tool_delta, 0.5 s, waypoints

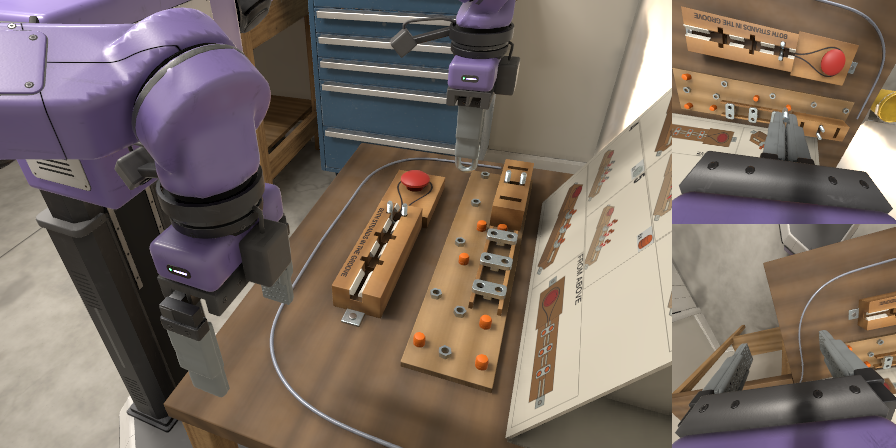R -93 322 284, 0 100 0, 42 0 91, 94. L 155 320 581, 1 100 0, 38 -1 93, 7. Base. Camera 472, -3 60 80, 100 5 0

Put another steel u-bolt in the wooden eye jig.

R500500500500500500500 L585425539500501501493 B500500499
